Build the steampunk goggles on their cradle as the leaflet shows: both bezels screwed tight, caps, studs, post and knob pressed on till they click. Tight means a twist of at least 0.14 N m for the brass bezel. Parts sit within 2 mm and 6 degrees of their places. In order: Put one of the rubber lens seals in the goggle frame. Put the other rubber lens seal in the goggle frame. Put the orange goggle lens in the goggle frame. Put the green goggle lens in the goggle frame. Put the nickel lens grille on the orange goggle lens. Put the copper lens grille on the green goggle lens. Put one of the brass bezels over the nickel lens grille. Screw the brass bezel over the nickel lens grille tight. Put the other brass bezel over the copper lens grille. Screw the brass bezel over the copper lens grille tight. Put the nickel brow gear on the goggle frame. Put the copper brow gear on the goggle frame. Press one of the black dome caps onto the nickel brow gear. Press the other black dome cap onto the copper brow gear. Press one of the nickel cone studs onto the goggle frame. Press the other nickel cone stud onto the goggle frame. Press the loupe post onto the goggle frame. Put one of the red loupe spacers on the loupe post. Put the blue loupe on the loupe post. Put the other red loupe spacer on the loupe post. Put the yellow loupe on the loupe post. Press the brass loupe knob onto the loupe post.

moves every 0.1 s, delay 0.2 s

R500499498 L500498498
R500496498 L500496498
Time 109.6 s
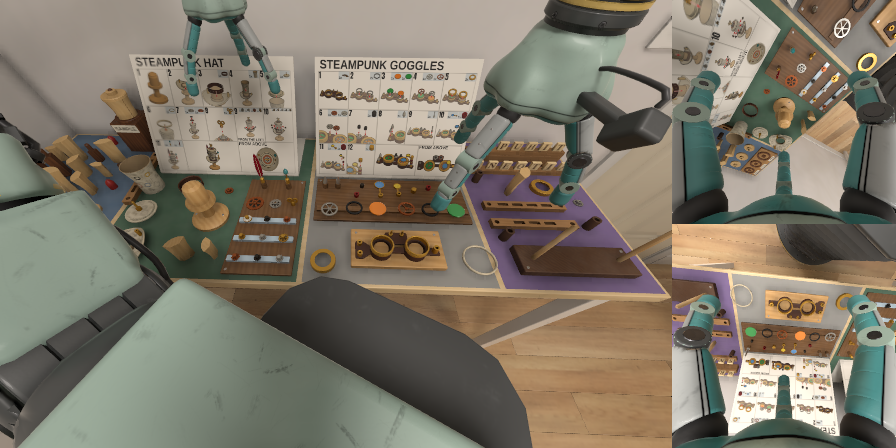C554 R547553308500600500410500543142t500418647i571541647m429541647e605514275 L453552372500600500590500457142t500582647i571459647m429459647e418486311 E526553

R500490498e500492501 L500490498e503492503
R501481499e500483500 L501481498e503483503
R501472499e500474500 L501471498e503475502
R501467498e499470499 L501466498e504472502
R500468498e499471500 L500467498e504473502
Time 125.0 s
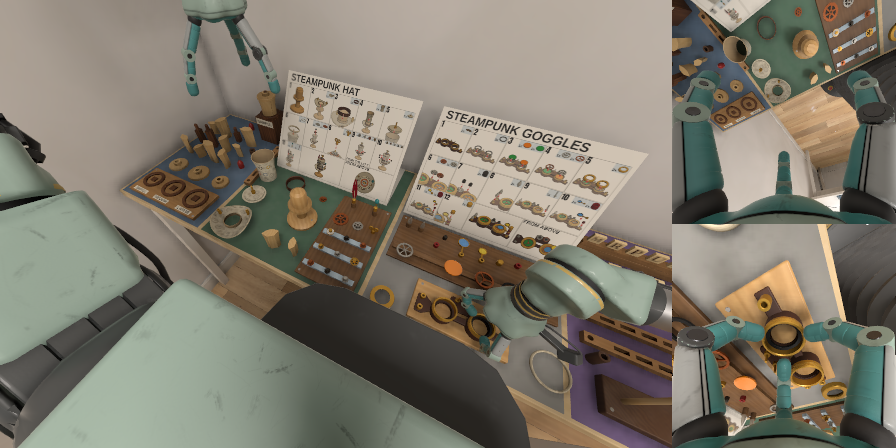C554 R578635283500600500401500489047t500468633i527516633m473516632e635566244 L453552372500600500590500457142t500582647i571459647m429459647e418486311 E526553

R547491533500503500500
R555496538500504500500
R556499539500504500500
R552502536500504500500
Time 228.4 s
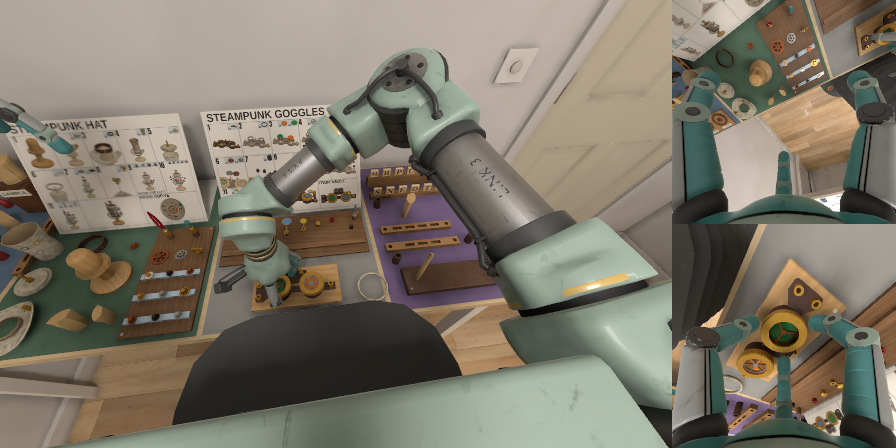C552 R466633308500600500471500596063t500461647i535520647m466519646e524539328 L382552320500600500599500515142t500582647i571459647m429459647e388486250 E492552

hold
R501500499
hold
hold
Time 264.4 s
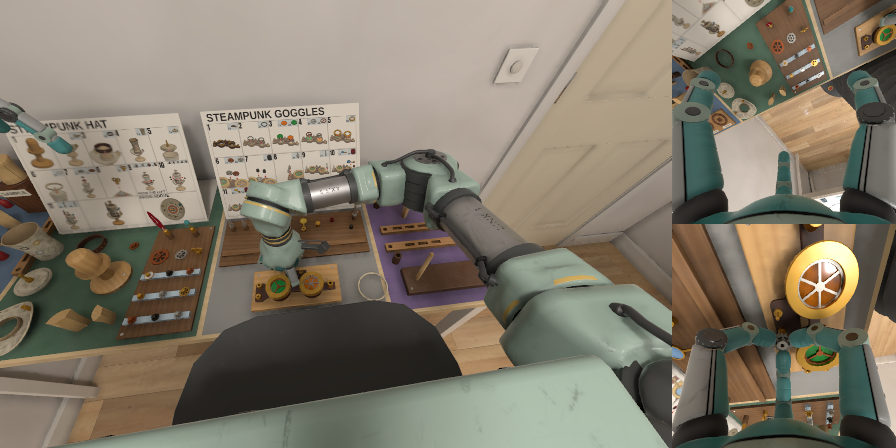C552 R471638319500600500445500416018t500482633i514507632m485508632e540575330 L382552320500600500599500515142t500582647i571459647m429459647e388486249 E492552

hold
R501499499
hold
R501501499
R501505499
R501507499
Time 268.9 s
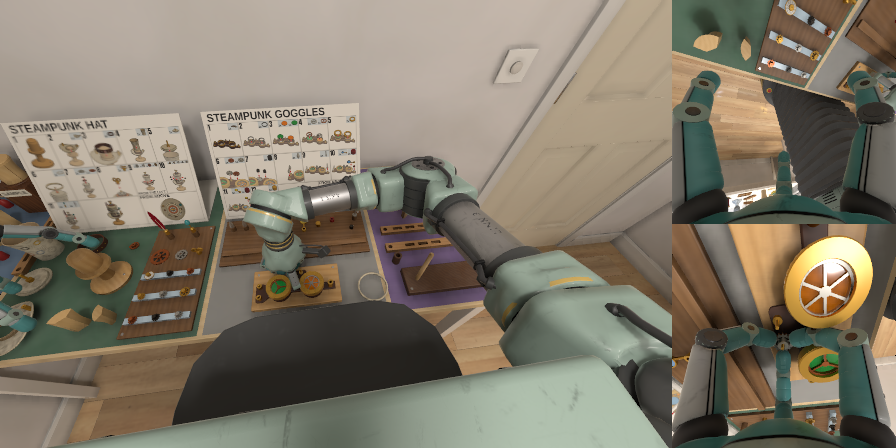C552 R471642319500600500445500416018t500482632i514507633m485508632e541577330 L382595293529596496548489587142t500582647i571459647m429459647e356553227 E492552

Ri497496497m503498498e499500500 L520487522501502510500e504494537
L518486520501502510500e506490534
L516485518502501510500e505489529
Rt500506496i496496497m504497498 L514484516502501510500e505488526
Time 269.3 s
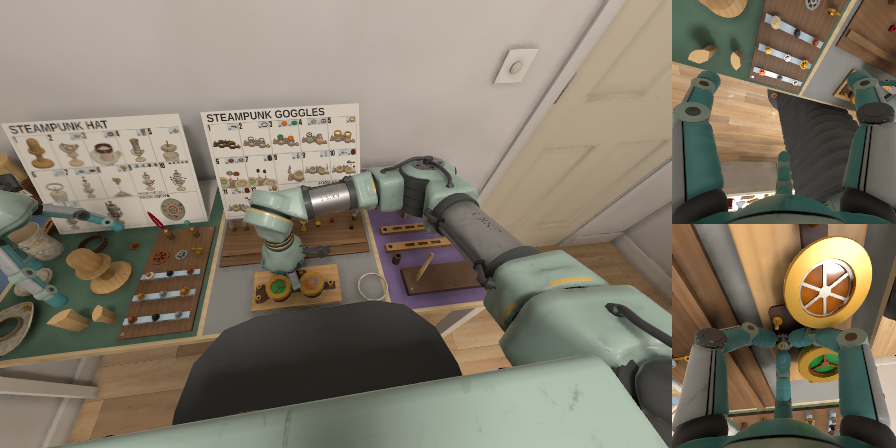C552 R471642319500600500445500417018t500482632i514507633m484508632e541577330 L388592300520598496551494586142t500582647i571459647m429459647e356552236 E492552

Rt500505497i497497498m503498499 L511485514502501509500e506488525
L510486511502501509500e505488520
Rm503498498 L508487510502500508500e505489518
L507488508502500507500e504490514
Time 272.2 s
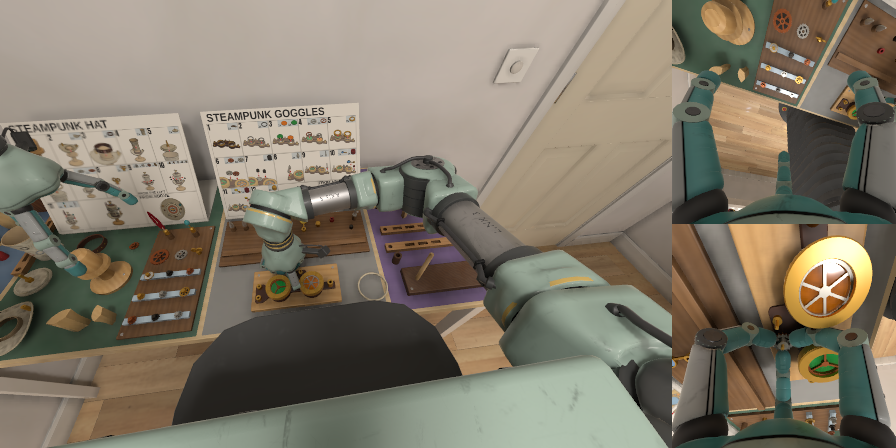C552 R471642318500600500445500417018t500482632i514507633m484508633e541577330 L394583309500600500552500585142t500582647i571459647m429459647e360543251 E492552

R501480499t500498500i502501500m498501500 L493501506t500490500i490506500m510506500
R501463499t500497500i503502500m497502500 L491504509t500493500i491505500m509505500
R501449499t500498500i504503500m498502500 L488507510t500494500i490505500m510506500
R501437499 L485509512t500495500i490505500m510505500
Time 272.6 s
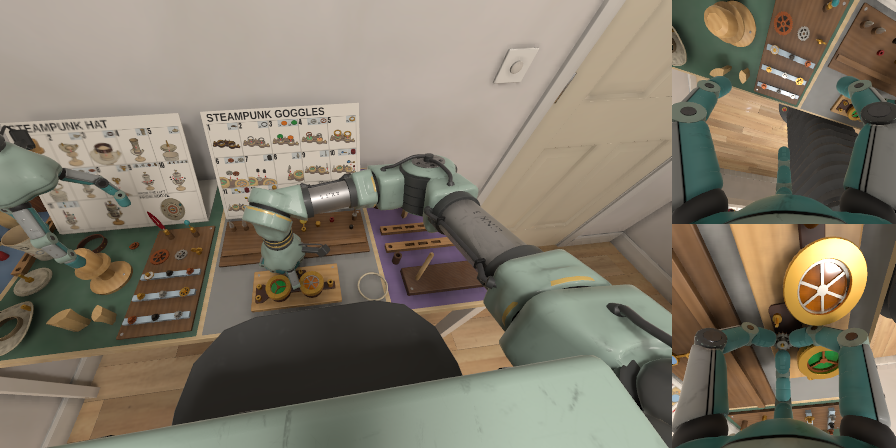C552 R471640318500600500445500416019t500481632i515507633m484508632e541575330 L392583310500600500552500585124t500570647i560465647m440465647e360543251 E492552

R502430499i501501500m500501500 L483510514t500494500i491506500m509505500
R509428499i500501500 L481511516t500493500i490506500m510506500
R519430499 L480511518t500492500i490506500m510506500
R536441499e531463504 L479512518t500492500i490506498m510506498
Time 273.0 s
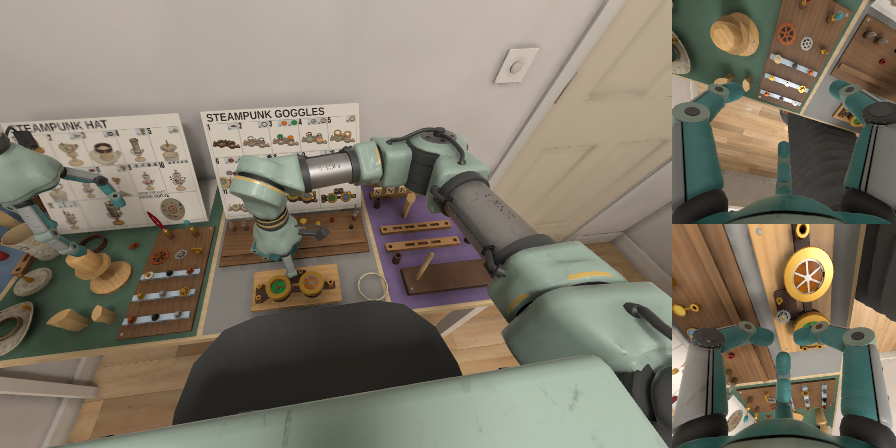C552 R471622319500600500445500416025t500479632i518510633m482510633e540563332 L387586314500600500552500585102t500563647i549471647m451471647e360544252 E492552

R552455499e547475503 L479512518t500492499i490506493m510506493
R565470499 L479512518t500492499i490506489m510506489
R571481499 L479512519t500492500i489506488m511506488
R574487500 L479513519t500488494i490506492m510506492
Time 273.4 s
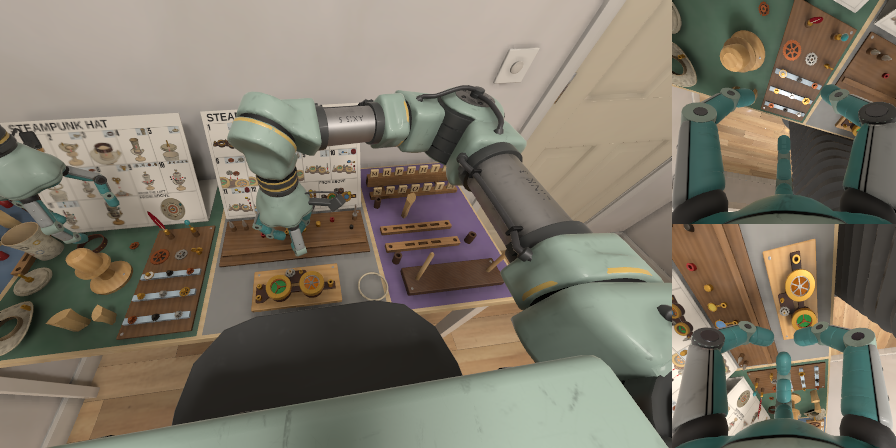C552 R480602319500600500445500416025t500479632i518510633m482510633e549550334 L380590320501600500552500585076t500553647i537479645m463479645e361545254 E492552

R575490499 L479513519t500488491i490505496m510506496
R575489499 L478512518t500488489i492505499m508505499
R575490499 L478512518t500488491i495503499
R575490499 L478512518t500491495
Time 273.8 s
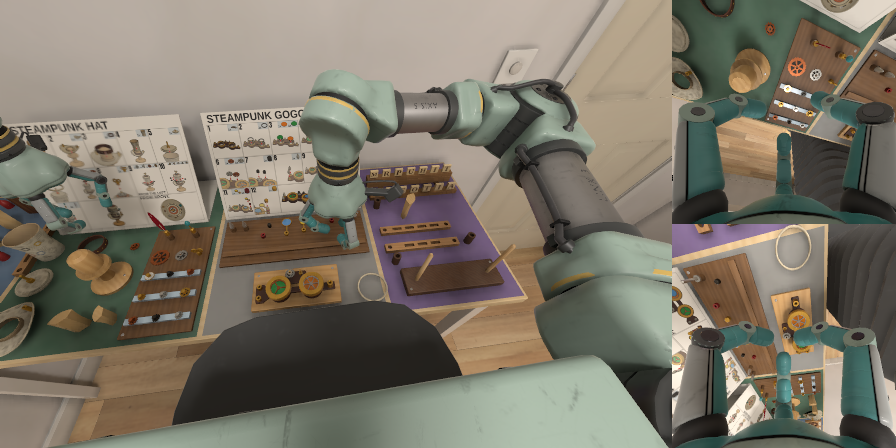C552 R503597319499600500445500416025t500479632i518510633m482510633e572548332 L373596327501600500552500585048t500539642i524486633m476486633e361547258 E492552

R575490499 L479512518t500493498
R575490499 L479513518t500495499
R574490499 L479513518t500495499
R571490499 L479515517
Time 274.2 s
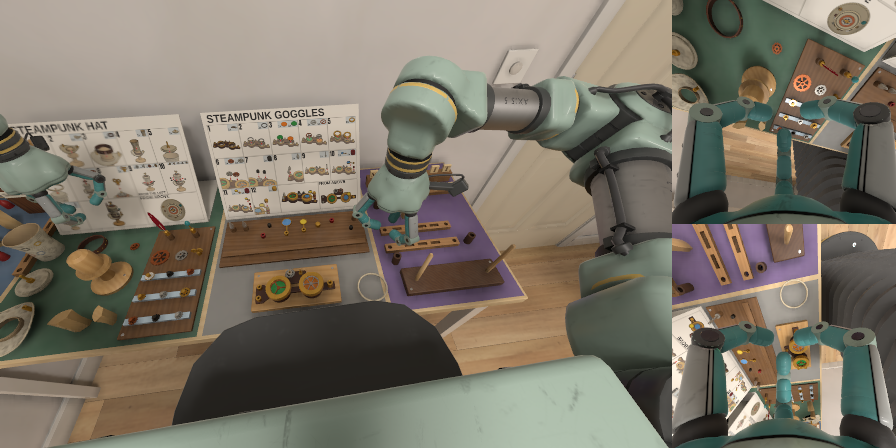C552 R527594320499600500445500416025t500479632i518510633m482510633e597546323 L365600333501600500552500585032t500527633i520489632m481489633e363548262 E492552

R566491499 L481517516t500498500
R553492499 L484521514
R540494499 L487524511
R523496499 L491527508
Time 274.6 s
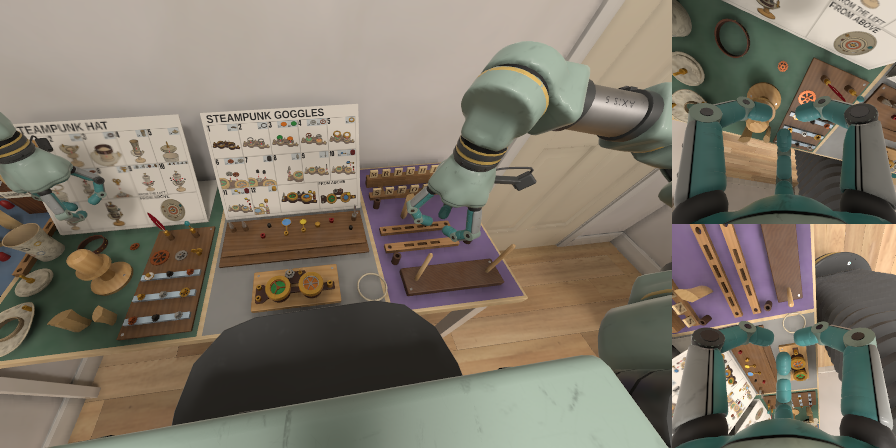C552 R550591320500600500445500416025t500479632i518510633m482510633e619544307 L358605339501600500552500585029t500522632i520489632m481489633e366550269 E492552

L494530504
L498531501
R501499499 L499532499
R501499499 L500532499
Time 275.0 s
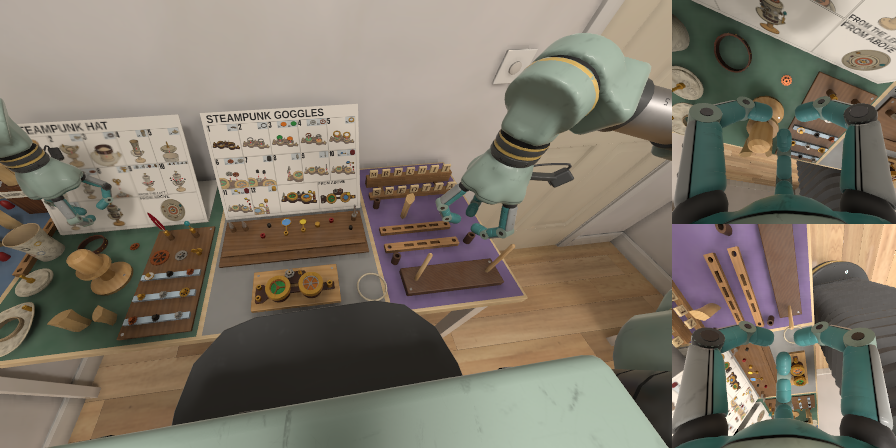C552 R560590320500600500445500416025t500479632i518510633m482510633e626544298 L354614342501600500552500585029t500522632i520489632m481489633e368554273 E492552

L501531499
L501530499
L501528499
L501526499
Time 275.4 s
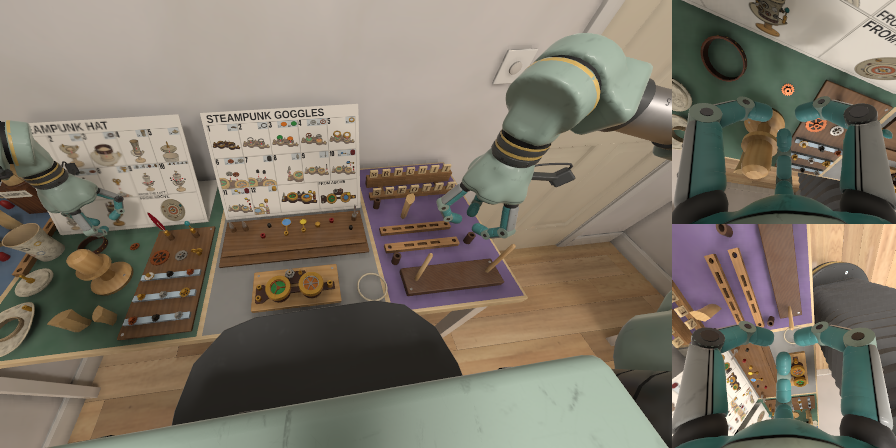C552 R561590320500600500445500416025t500479632i518510633m482510633e626544298 L354625342500600500552500585029t500522632i520489632m481489633e369560274 E492552

L501523499
L501519499
L501515498
L501511498
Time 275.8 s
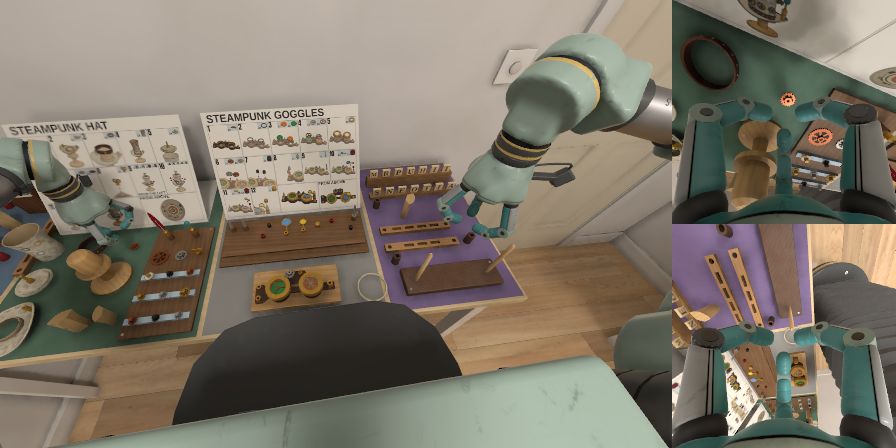C552 R561590320500600500445500416025t500479632i518510633m482510633e626544298 L354634343500600500552500585029t500522632i520489632m481489633e370565274 E492552

L500509498
hold
hold
hold
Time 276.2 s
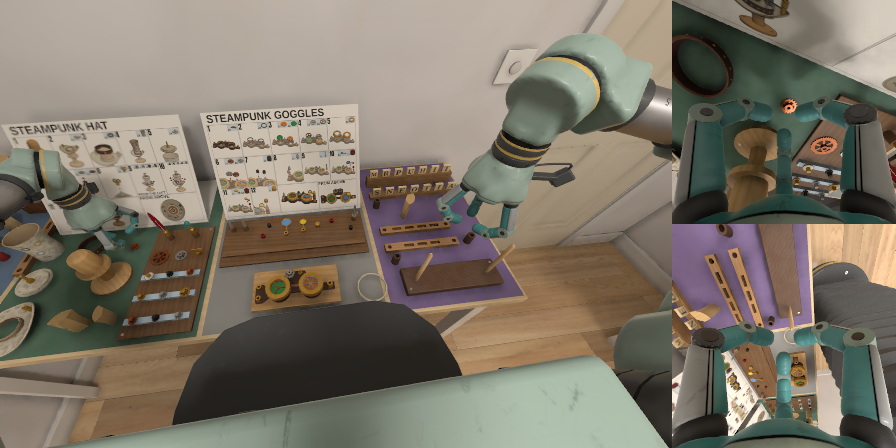C552 R561590320500600500445500416025t500479632i518510633m482510633e626544298 L354639342500600500552500585029t500522632i520489632m481489633e371567275 E492552

hold
L506506497
L509514496
L509522496
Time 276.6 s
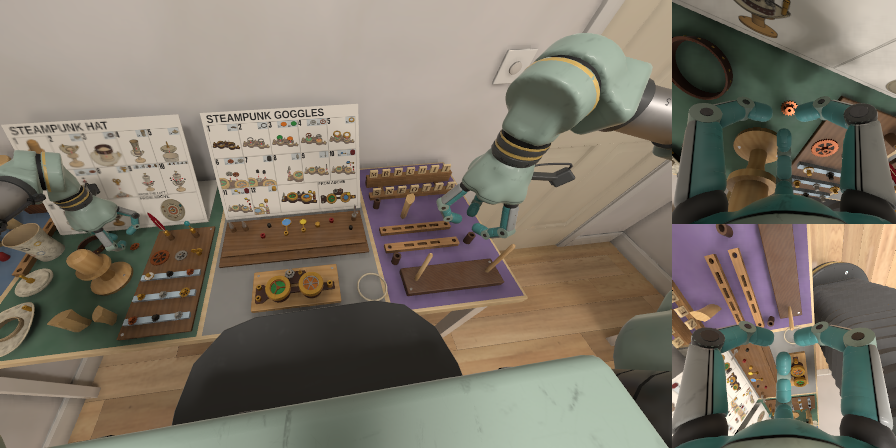C552 R561590320500600500445500416025t500479632i518510633m482510633e626544298 L354640342500600500552500585029t500522632i520489632m481489633e371568275 E492552

L505523497
L503517498
hold
L501502499
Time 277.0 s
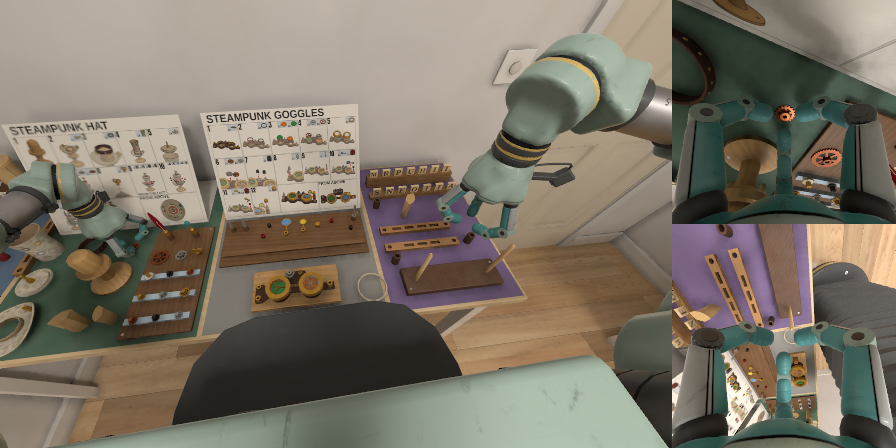C552 R561590320500600500445500416025t500479632i518510633m482510633e626544298 L356647342500600500552500585029t500522632i520489632m481489633e371571274 E492552

hold
hold
Lt500496500i497502500m504502500
Li496502500m505503500
Lt500496500i496502500
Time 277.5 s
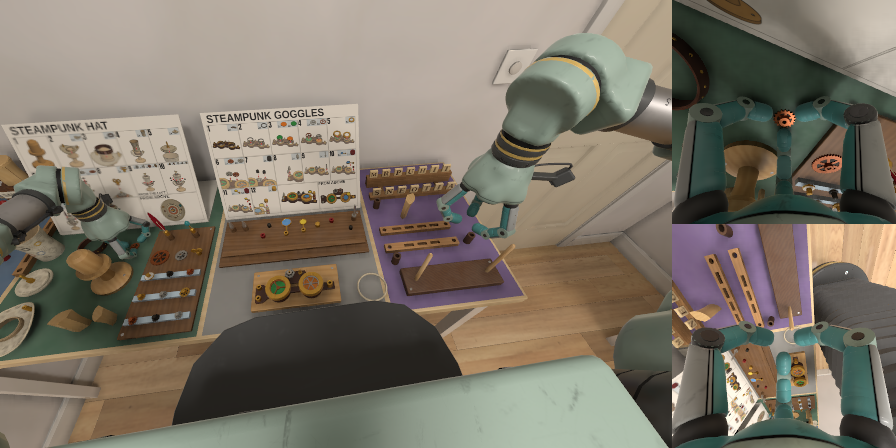C552 R561590320500600500445500416025t500479632i518510633m482510633e626544298 L356649342500600500552500585028t500522632i520489632m481489633e372572275 E492552

Lt500496500i496502500m505503500
Li496502500m505503500
Lt500501500i499500500m501500499
Lt500499498i497502497m504502497
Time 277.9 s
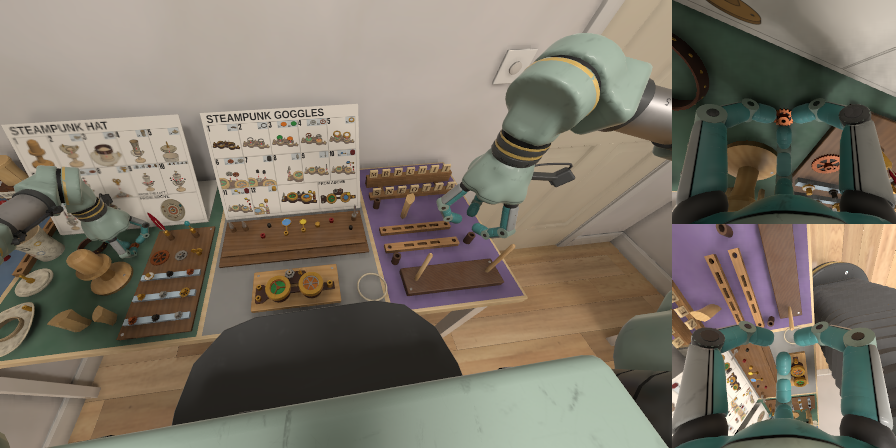C552 R561590320500600500445500416025t500479632i518510633m482510633e626544298 L356649342500600500552500585019t500517633i516491633m486492633e372572275 E492552

Lt500498497i495503496m505503495
Lm505503497
Lt500496498m505503497
L501497499i494503497m506503497
L501492499
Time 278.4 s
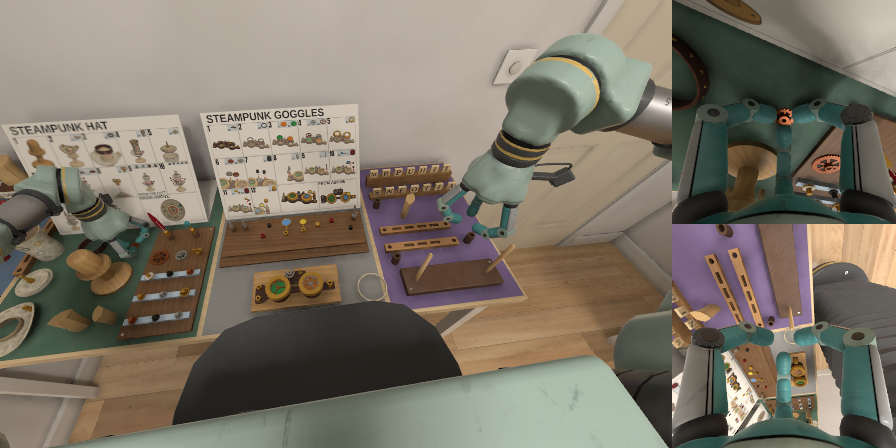C552 R561590320500600500445500416025t500479632i518510633m482510633e626544298 L356649342500600500552500585018t500518632i515491632m487493632e372572275 E492552

L500483499t500497498i495503497m505502497
L500469499500501500500
L500456498500502500500
L501442499500504500500
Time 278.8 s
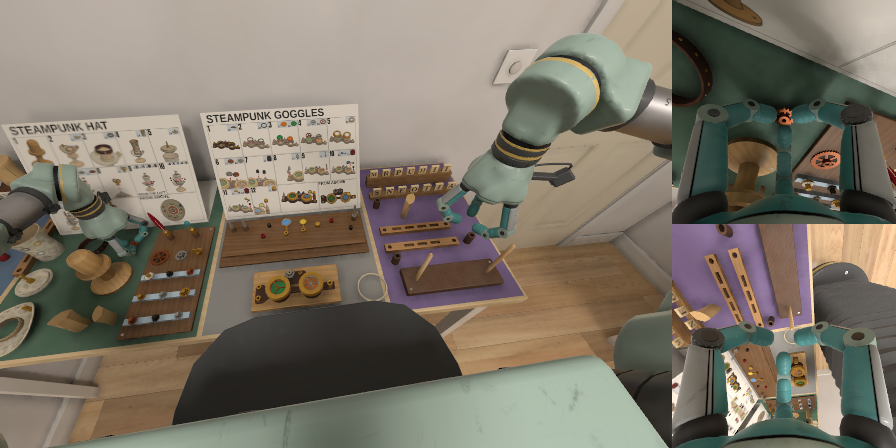C552 R561590320500600500445500416025t500479632i518510633m482510633e626544298 L356646342500600500552500585018t500518632i515491633m487493633e371571274 E492552

L501434498500505500500
L504429498500506500500
L510431497500507500500
L527445494500508500500t500496498m506503496
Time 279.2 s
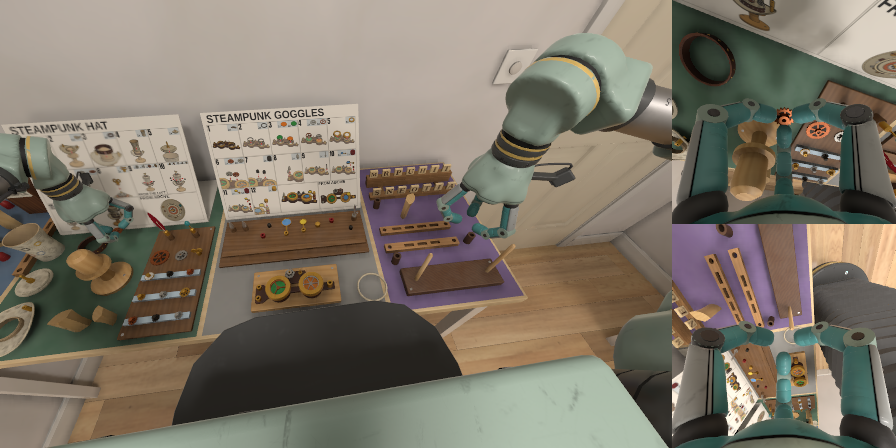C552 R561590320500600500445500416025t500479632i518510633m482510633e626544298 L356628342500600500556500583018t500518632i515491633m487492633e368563272 E492552

L545462490499508500500t500497499m505503497e496486493
L560480487499508500500t500496498m506503496e497497494
L567490486499507500500t500497498m505503496
L570496486500507500500t500496497i494503496m506503496
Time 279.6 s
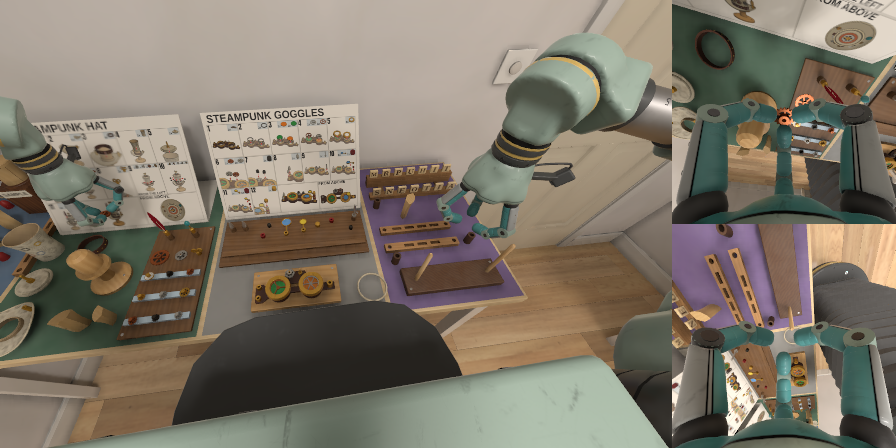C552 R561590320500600500445500416025t500479632i518510633m482510633e626543298 L365611340500600500563500578018t500518633i515491633m487493633e366553269 E492552

L571498485500507500500
L571499485500508499500t500495497i493504495m507504495
L571499485500508499500
L571499485500508499500
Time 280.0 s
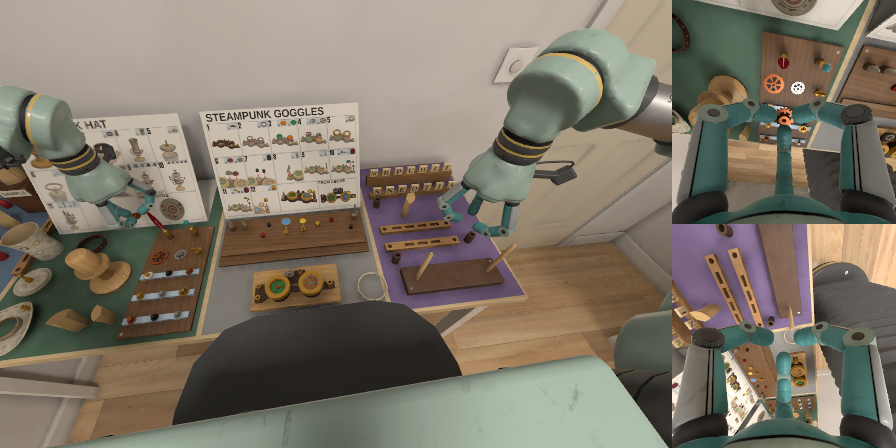C552 R561589320500600500445500416025t500479632i518510633m482510633e626543298 L387609336499600500569500572018t500518632i515491633m487493632e366553269 E492552

L571499485500507499500t500496498i494503496m506503496
L571499485499507499500t500497498i495503497m505502497
L571499485499507500500
L571499485499508500500
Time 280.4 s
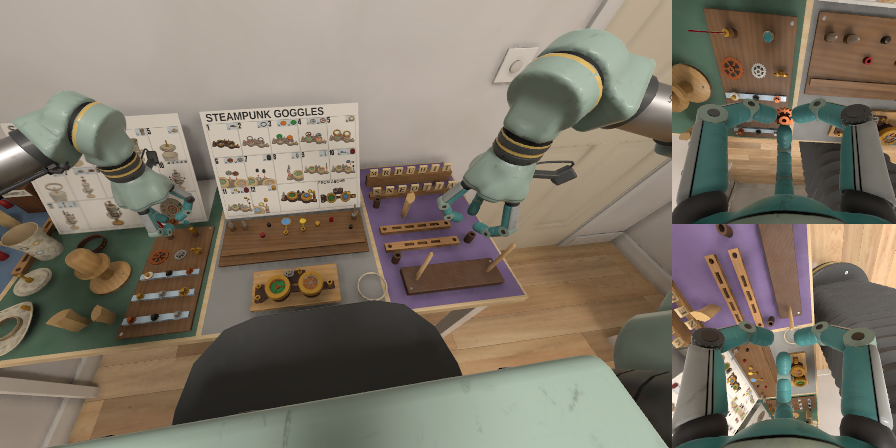C552 R561589320500600500445500416025t500479632i518510633m482510633e626543298 L411609332500600501575500566018t500518632i515491633m487493632e368554274 E492552

L571499485500508500500
L570499485500508499500
L570498485500507499500e538510538
L570498485500507499500
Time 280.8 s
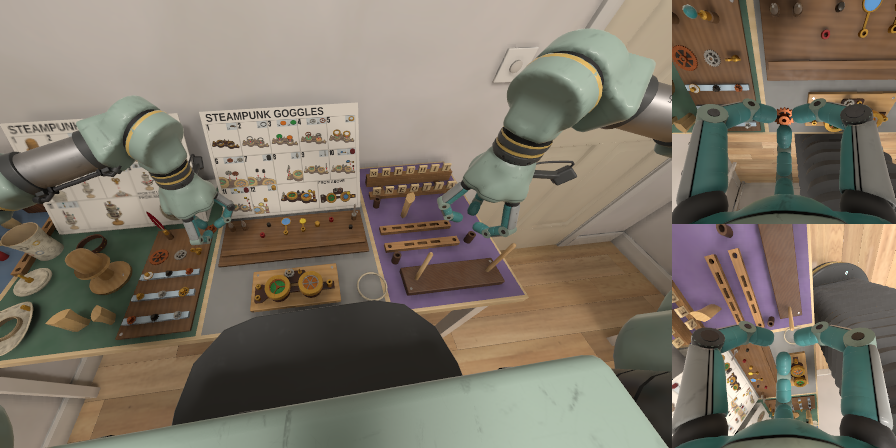C552 R561589320500600500445500416025t500479632i518510633m482510633e626543298 L434609328499600500581501559018t500518632i515491633m487493632e376555285 E492552

L570499485500507499500
L570500485500508500500
L568504486500508500500
L558518488500508500500
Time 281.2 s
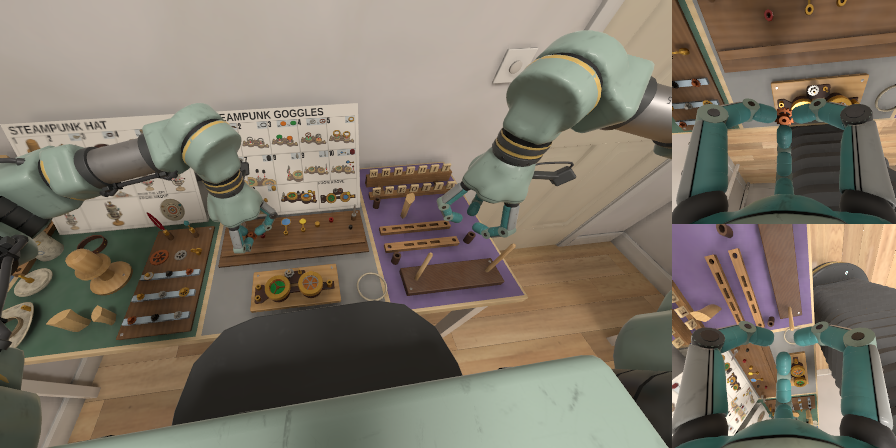C552 R561590320500600500445500416025t500479632i518510633m482510633e626543298 L457610324500600500585500552018t500518632i515491633m487493632e389558297 E492552

L544535490500507499500
L526549493500507499500
L512554495500506499500e511540498
L503547497500505499500e505534495
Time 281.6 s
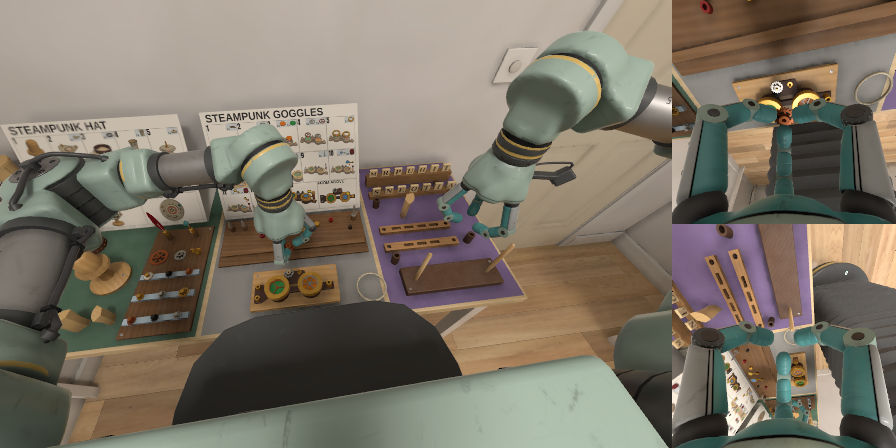C552 R561590320500600500445500416025t500479632i518510633m482510633e625543298 L475617320499600500589501545018t500518632i515491633m487493632e405562307 E492552

L500535498e501527494
L499520499
hold
L499502499501500500500
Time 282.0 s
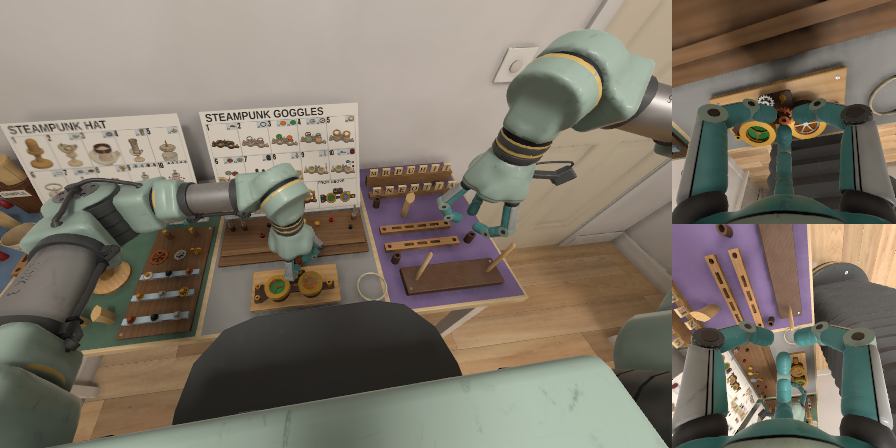C552 R561589320500600500445500416025t500479632i518510633m482510633e626543298 L477631320500600499592500540018t500518632i515491633m487493632e408573307 E492552

L499500499
hold
hold
hold
hold
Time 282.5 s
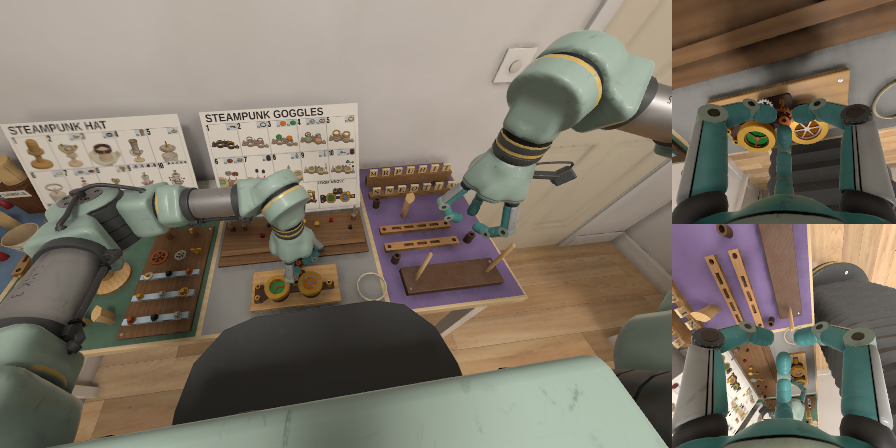C552 R561590320500600500445500416025t500479632i518510633m482510633e626543298 L477633320500600500592500540018t500518632i515491633m487493632e408575306 E492552

L498499499
hold
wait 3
L499507498
L499514497
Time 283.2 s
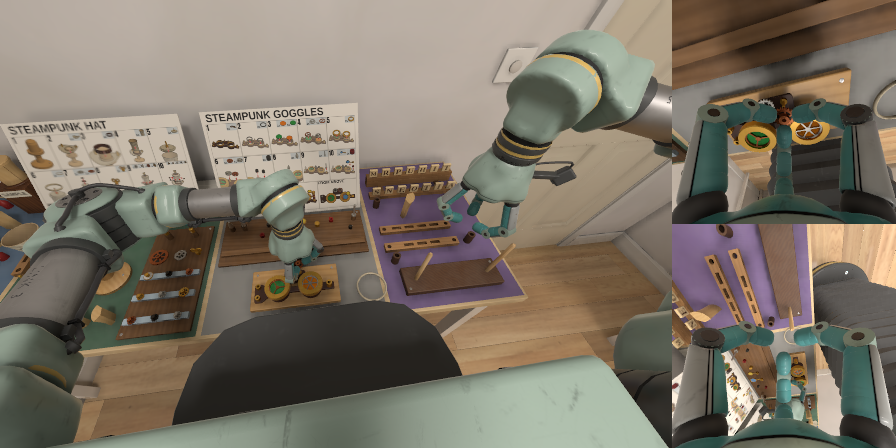C552 R561590320500600500445500416025t500479632i518510633m482510633e626543298 L477633320500600500592500540018t500518632i515491633m487493632e408575306 E492552

L499518496
L499516497
L499510499
L499505499
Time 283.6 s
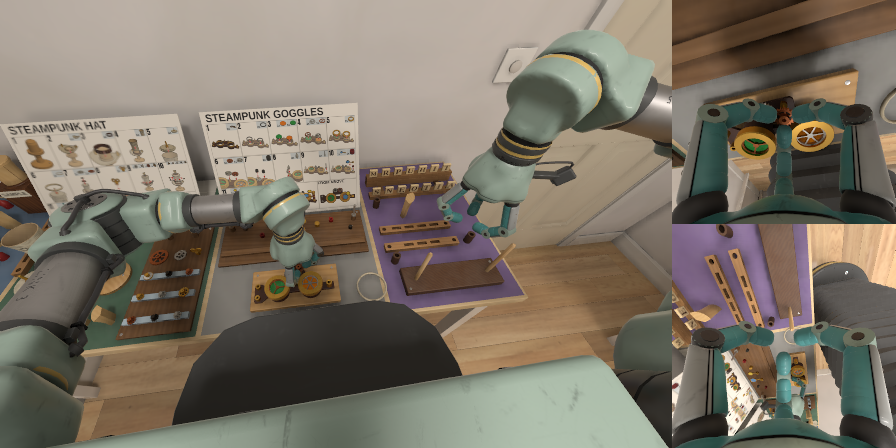C552 R561590320500600500445500416025t500479632i518510633m482510633e626543298 L477638319500600500592500540018t500518632i515491633m487493632e408578305 E492552

hold
hold
hold
L499503499
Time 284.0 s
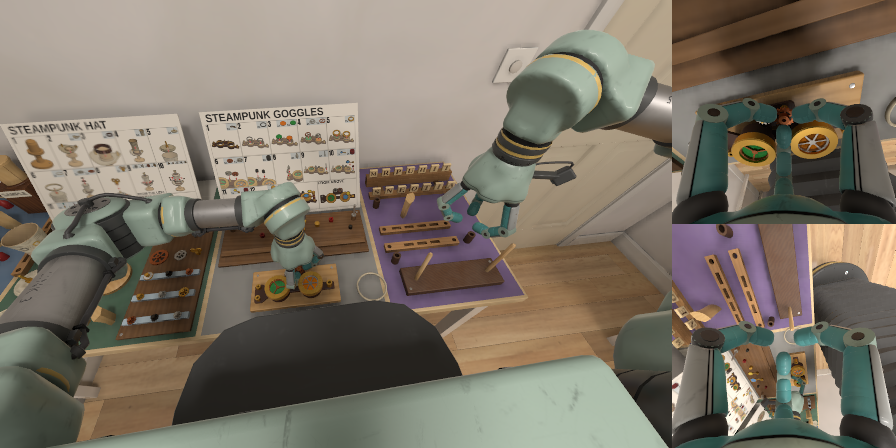C552 R561590320500600500445500416025t500479632i518510633m482510633e626543298 L476639319500600500592500540018t500518632i516492633m487492632e408579305 E492552

L499507499
L499507499
Lt500496498i494503496m505504496
Lt500495498i493503496m506504496
Li493503495
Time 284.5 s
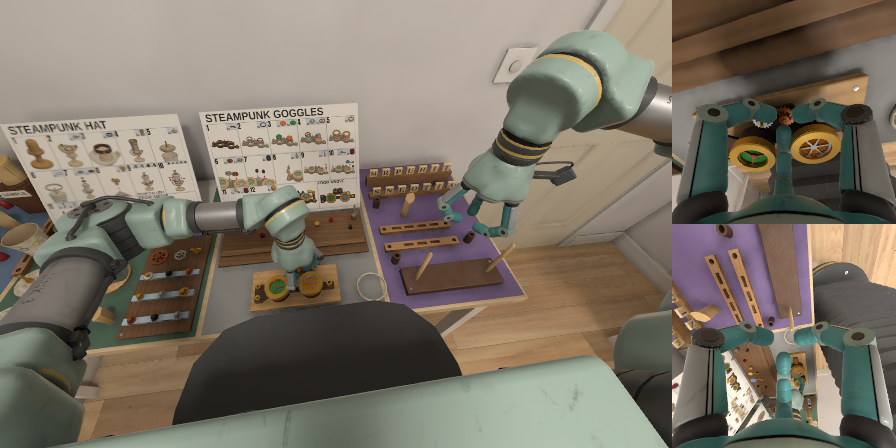C552 R561590320500600500445500416025t500479632i518510633m482510633e626543298 L476641319500600500592500540018t500518632i516492633m487492632e408580304 E492552

Lt500495497m506505496
hold
R496499501t500501500i498499499m502500499 Lt500497499i496502498m503502498
R491499505t500505498i494496496m507497496 Lt500500501i500500501m501500500
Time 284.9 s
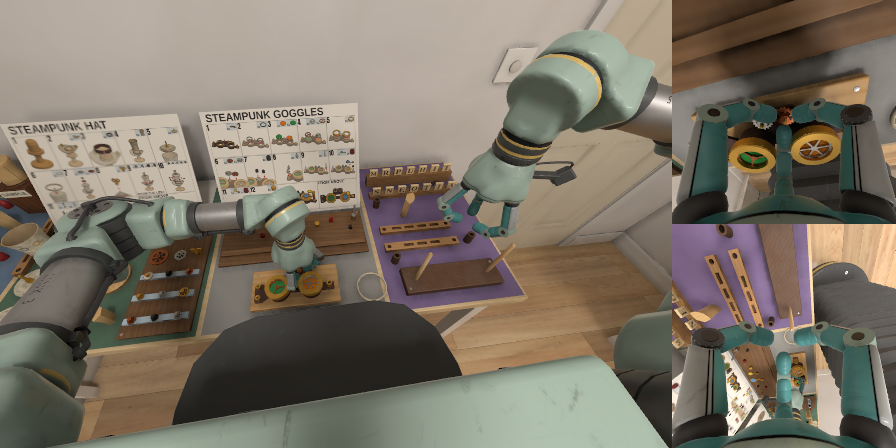C552 R561590320500600500445500416025t500479632i518510633m482510633e626543298 L476642319500600500592500540018t500518633i515491632m487492632e408580304 E492552

R482502512500501500500t500501500i498499499m502499499 L500495498t500502500i502499500m499499500
R471507520500502500500t500505498i494496497m506496497 L500487499t500503500i503498500m497499500
R461513527500504500500t500500501i501501502m499500502 L500474499m497499500
R453517533501505500500t500502499i497498499m502499499 L500459500i501499500
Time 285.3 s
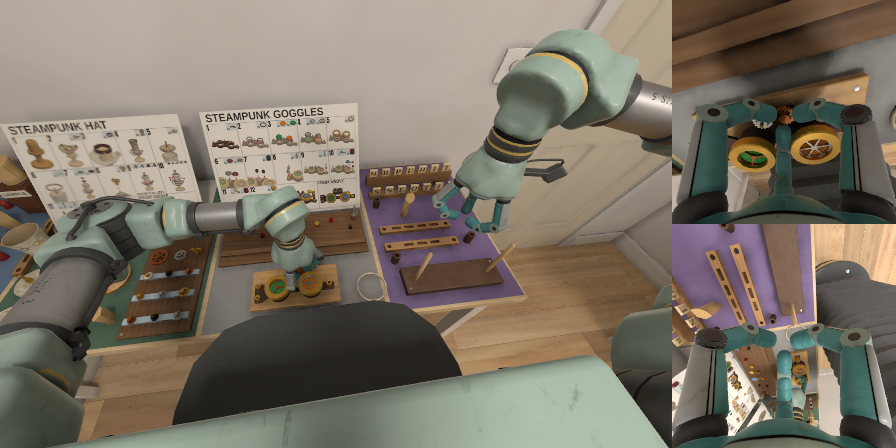C552 R557590323500600500445500417018t500482631i514508631m486508630e624543301 L476641319500600500592500540019t500519633i516491633m487492632e408580304 E492552

R449520536501506500500t500499502i503502503m497502503 L499446499m498499500
R446520538501506500500i502501502m498501502 L499436499m498499500e499461509
R446521538501507500500 L496431497t500499500m498499500e497457507
R446521538501507500500 L492429496e494456504
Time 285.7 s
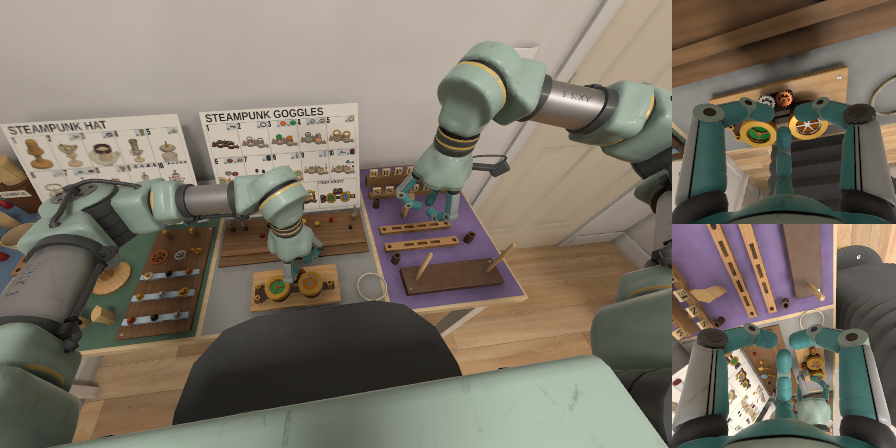C552 R543596333500600500440500420016t500483632i513508632m486508631e612545313 L477628319500600500592500540024t500521633i518490633m484491632e408573306 E492552

R446521538501507500500 L480435493
R446521538501506500500 L465445489
R449524536501506500500 L450459485
R453532533501506500500 L439472481
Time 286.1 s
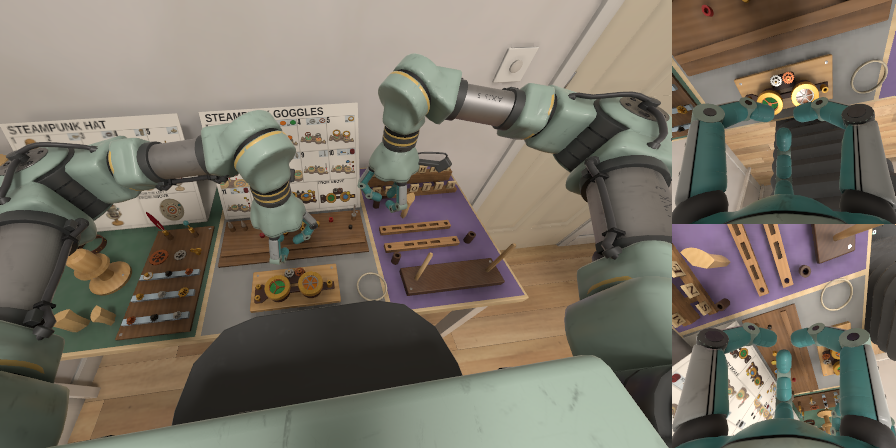C552 R525603346500600499434500425019t500482633i515509633m485508633e594549324 L473606318500600500592500540025t500520633i518490633m483490632e406559308 E492552

R463543525501507500500 L434482480
R477554516501507501500 L432487479
R490560507501507501500 L432489480
R498561501501506501500 L433490479
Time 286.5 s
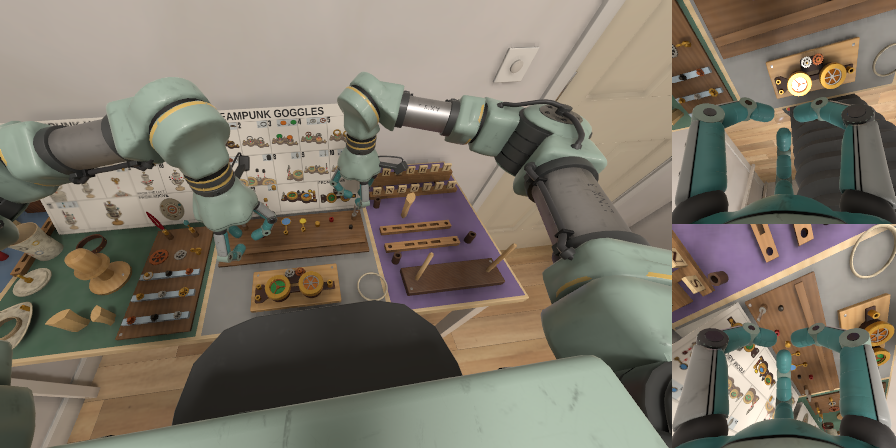C552 R511614357501600499429500430019t500482633i515509633m485508633e578555331 L454597313500600500592499540025t500520633i518490633m482490633e390550298 E492552

R501553499501505500500 L433489479
R501541498 L433489479
R501527499 L432489479
L432489480
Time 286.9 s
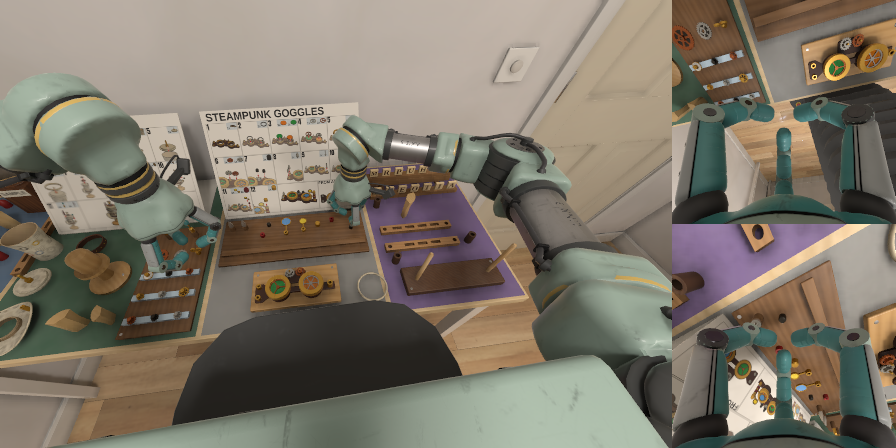C552 R509633358500600500424500435019t500482633i515509633m485508633e574568330 L432594306501600500592499540025t500520633i518490633m482490633e372547278 E492552

L435490480
L439490481
L448491484
L459493487
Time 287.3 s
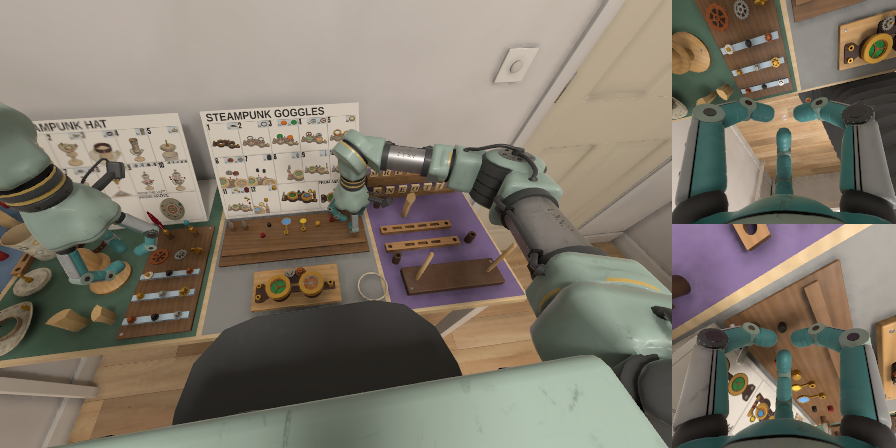C552 R509639358501600500424501435019t500482633i515509633m485508633e574573330 L410591300501600500592499540025t500520633i518490633m482490633e360545255 E492552

L473495492
L487497495
hold
hold
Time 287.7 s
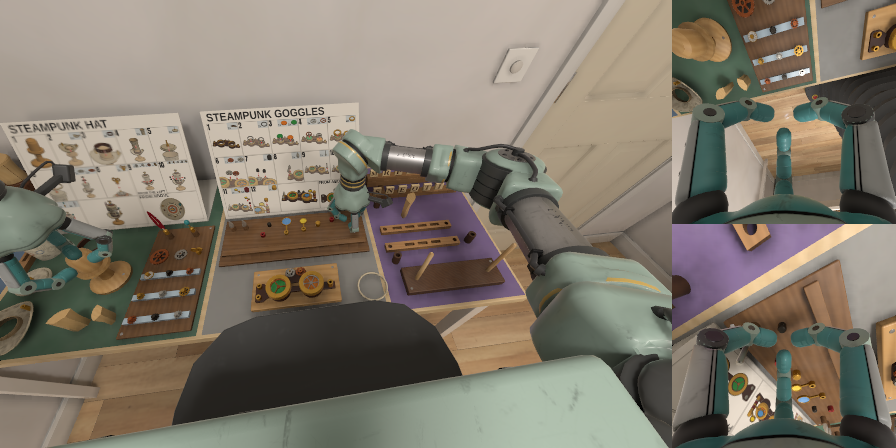C552 R509639358500600500424501435019t500482633i515509633m485508633e574573330 L396589296501600500592499540025t500520633i518490633m482490633e357546240 E492552

R501499499
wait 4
L503498499
hold
hold
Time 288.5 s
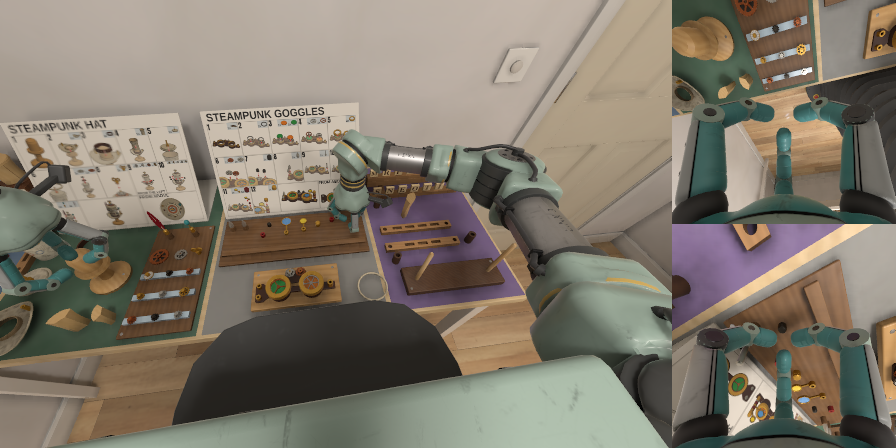C552 R509639358500600500424501435019t500482633i515509633m485508633e574573330 L396589296500600500592500540025t500520633i518490633m482490633e357546240 E492552

hold
hold
R503505499
R505511499
R506516499
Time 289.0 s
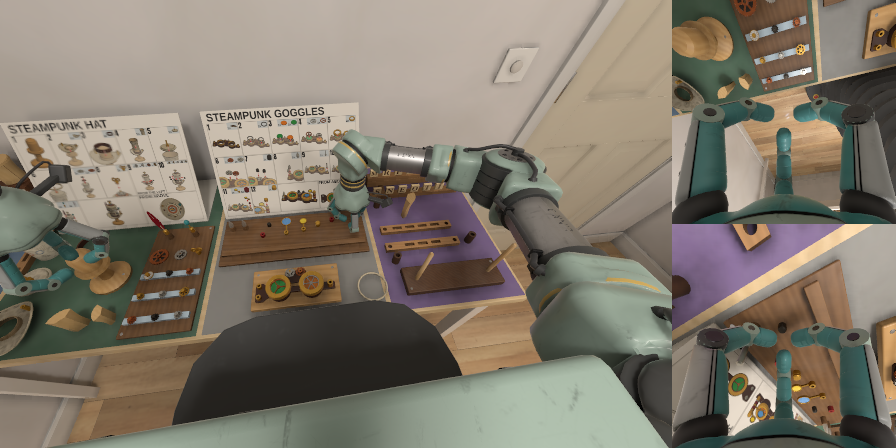C552 R509639358500600500424501435019t500482633i515509633m485508633e574573330 L397589296500600500592500540025t500520633i518490633m482490633e357546240 E492552

R504516500500500501500
hold
R501505499
hold
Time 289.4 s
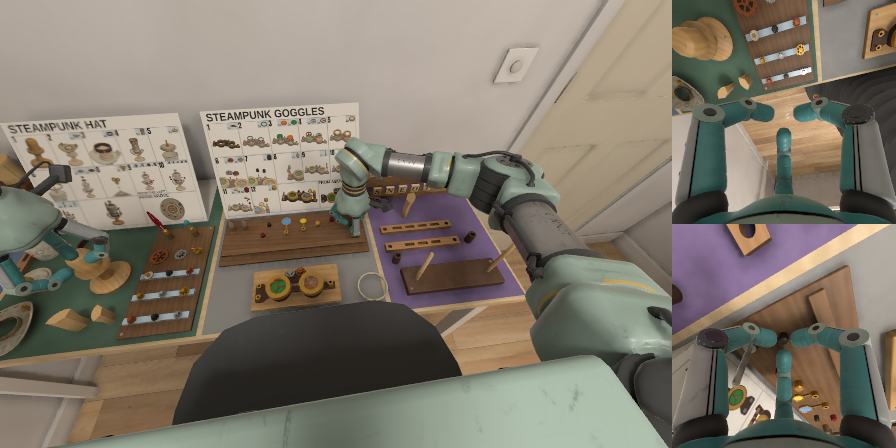C552 R511644358500600500424500435019t500482633i515509633m485508633e574575329 L397589296500600500592500540025t500520633i518490633m482490633e357546240 E492552

hold
R501499499
hold
Rt500506500i495497500m504498500
hold
Rm505498500
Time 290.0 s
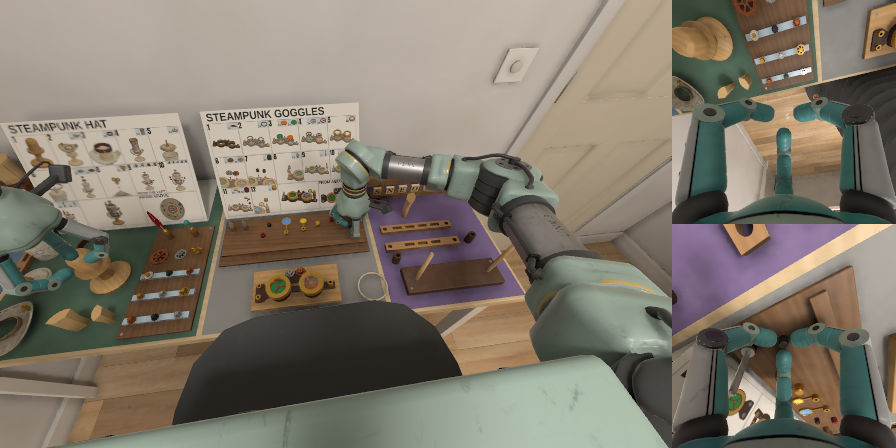C552 R511645358500600500424500435017t500483633i514508633m486508633e574577328 L397589296500600500592500540025t500520633i518490633m482490633e357546240 E492552

Rt500505500i495497500m505497500
Rt500505500i495497500m505497500
Rt500501499i498499498m502499498
Rt500502497i495497495m504497496
